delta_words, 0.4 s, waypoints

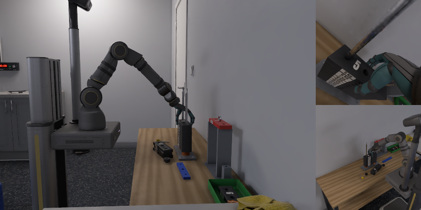R 146 264 1301, 1 100 -1, 100 -1 -7, 63, tips 13 1 104, 20 77 105, 6 77 106. Base. Camera 438, 0 13 99, 100 0 0

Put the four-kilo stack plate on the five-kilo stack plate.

R left 3 up 23 away 1 ccw 3 close 1t500500500i500500500m500500500 B500500500
